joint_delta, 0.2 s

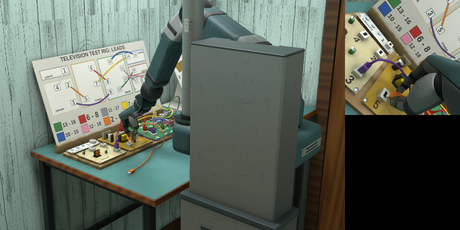R joints -77 59 88 -8 -16, 200 648 63, 18 6 -98, 0 100 6, 2, tips 17 35 124, 16 59 125, 7 45 63. Torso joints 695. Base. Camera -1020 -550 698, 73 60 -31, 63 -77 0

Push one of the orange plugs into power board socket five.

R498508487510481499t499512496i502487495m500500500
